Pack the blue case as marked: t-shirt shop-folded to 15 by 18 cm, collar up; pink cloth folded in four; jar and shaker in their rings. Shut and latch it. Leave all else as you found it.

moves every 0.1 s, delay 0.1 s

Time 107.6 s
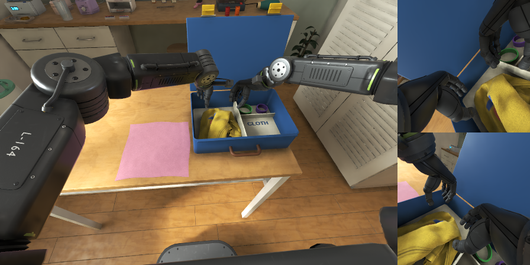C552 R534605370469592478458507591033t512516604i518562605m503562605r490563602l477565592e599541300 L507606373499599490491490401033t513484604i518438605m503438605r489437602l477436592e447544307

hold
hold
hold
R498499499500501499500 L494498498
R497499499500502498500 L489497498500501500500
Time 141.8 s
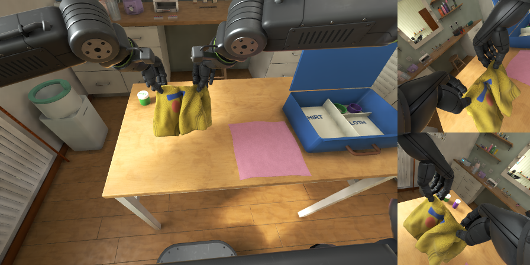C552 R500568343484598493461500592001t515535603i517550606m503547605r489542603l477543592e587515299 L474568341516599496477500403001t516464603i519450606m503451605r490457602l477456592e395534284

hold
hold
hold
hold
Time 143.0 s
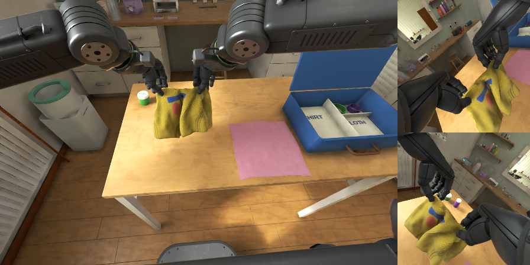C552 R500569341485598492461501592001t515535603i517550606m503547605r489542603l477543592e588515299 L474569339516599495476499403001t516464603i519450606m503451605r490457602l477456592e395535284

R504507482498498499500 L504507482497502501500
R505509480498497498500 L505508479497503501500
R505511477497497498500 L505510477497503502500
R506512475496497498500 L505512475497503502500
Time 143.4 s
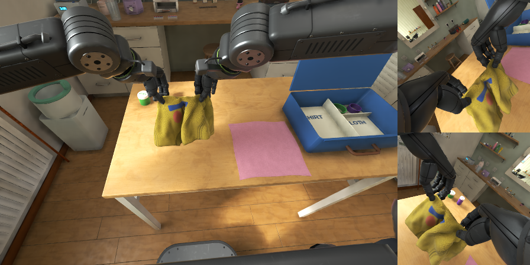C552 R502572336486599490458504591001t515535603i517550606m503547605r489542603l477543592e590516298 L476572333515599492474496404001t516464603i519450606m503451605r490457602l477456592e394535283

R506513474496497498500 L505513474496503502500
R505514474496497497500e503500498 L505514474496503501500
R504514474496496497500e503499498 L505514474496503501500
R504514474496496497500 L504515474496503502500
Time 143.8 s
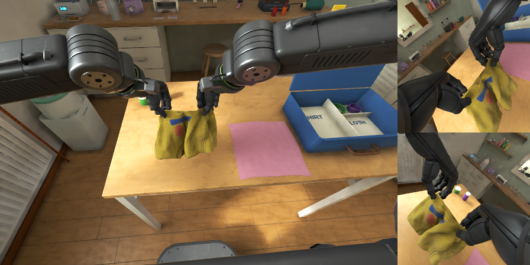C552 R504576327489598485455509589001t515535603i517550606m503547605r489542603l477543592e592517297 L477576325513598487471491405001t516464603i519450606m503451605r490457602l477456592e393536283

R503515474496497498500 L504515474495503502500
R503516474496497498500 L504516474496503502500e499501500
R503517473497498498500 L503516473496503501500
R503517471497498498500t500519491 L503517471496502501500e498497498
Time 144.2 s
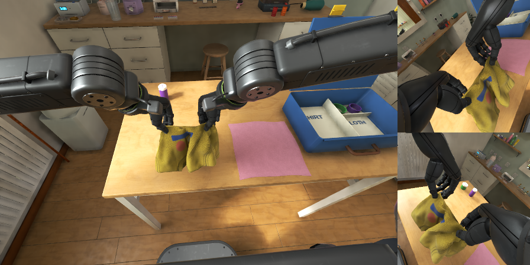C552 R505582319493598480452514587001t515535603i517550606m503547605r489542603l477543592e593517297 L479582317510598482468486406001t516464603i519450606m503451605r490457602l477456592e393537283

R502518471497498498500 L502518471496502501500e500494498
R502518472497498498500 L502519472496502501500
R501519477496498498500 L502519477496502502500
R501520483 L502519483
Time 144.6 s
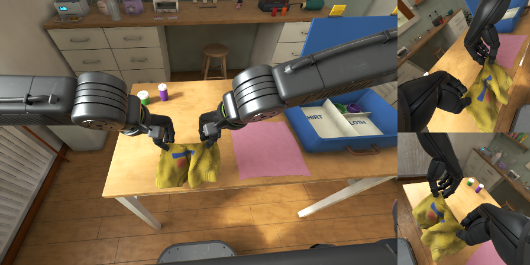C552 R506588310495597477451518585001t515535603i517550606m503547605r489542603l477543592e593519298 L479588307509597478466482408001t516464603i519450606m503451605r490457602l477456592e393536283

R500521493497499499500 L501520493498501501500
R500521503499500499500 L500521503499500500500
R499521513499501500500e494511509 L499522512499498500500
R499522519500502500500 L498522519
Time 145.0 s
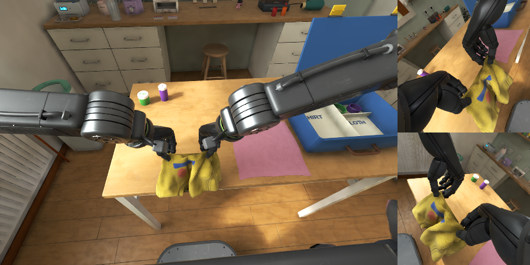C552 R506595308497597474450521584001t515535603i517550606m503547605r489542603l477543592e591522301 L480595306508597476466479408001t516465603i519450606m503452605r490457602l477456592e393539284

R499522522500503500500 L498522522500497500500
R499521522501503500500 L498521522
R499521521501503500500 L498521521501497500500
R499521521501503500500 L498520520501497500500
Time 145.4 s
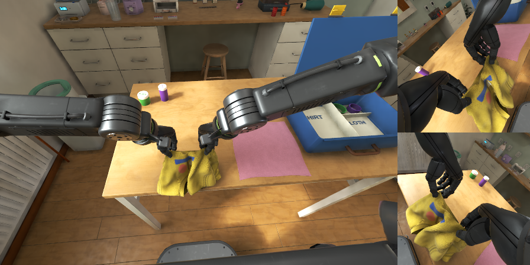C552 R505603315496597474453521586001t515535603i517550606m503547605r489542603l477543592e589526304 L479603313508596475468479408001t516465603i519450606m503452605r490457602l477456592e394544285

R499520521500503500500 L498520521501497500500
R499520521500503500500 L498520521500497500500
R499520521500503500500e490512508 L498520521500497500500
R498519521501503500500e489511508 L498519521500497500500
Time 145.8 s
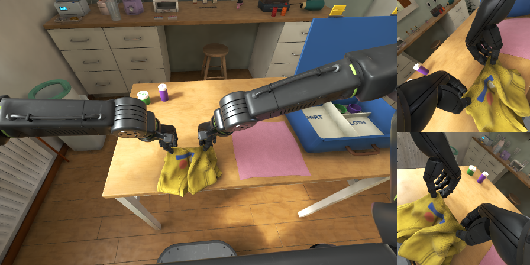C552 R505610323495596474456521587001t515535603i517550606m503547605r489542603l477543592e587531307 L478610320509596475471479407001t516465603i519450606m503451605r490457602l477456592e396548287

R498518522501503500500e491510507 L498518522501497500500
R498518522501503500500e491512507 L498518522501497500500
R499517523501503500500e490513507 L499518523501497500500
R499517524501503500500e490513507 L499517523
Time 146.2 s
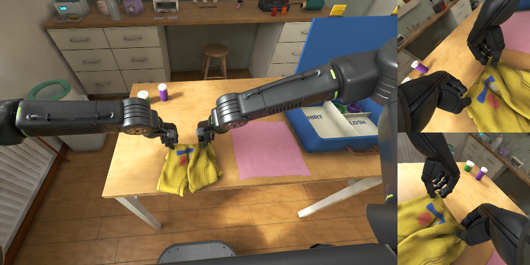C552 R504616330495597474458521588001t515535603i517550606m503547605r489542603l477543592e584535309 L478616328510596476475479406001t516465603i519450606m503451605r490457602l477456592e398551289

R499516524501503500500e491511506 L498516524501497500500
R498515524e490511506 L498515524
R498513523e489511506 L498513523
R498511521500501500500e491509505 L498511522
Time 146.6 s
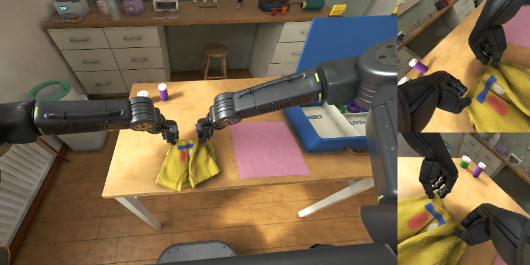C552 R503621339494597475461521590001t515535603i517550606m503547605r489542603l477543592e580538311 L477622336510597476477479405001t516465603i519450606m503451605r490457602l477456592e401554291

R499509519e492506504 L499508519
R499506517 L499507517500499500500
R499505514 L499505514
R500504511 L499504511
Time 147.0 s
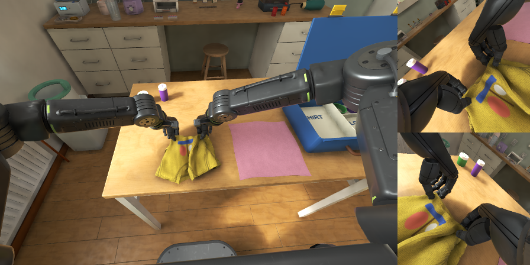C552 R503625345494596474462521590001t515535603i517550606m503547605r489542603l477543592e577541312 L476625343511596476478479405001t516465603i519450606m503451605r490457602l477456592e404556293

R500502508 L499502508
R500501505 L500501505501500500500
hold
R500500501501500501500
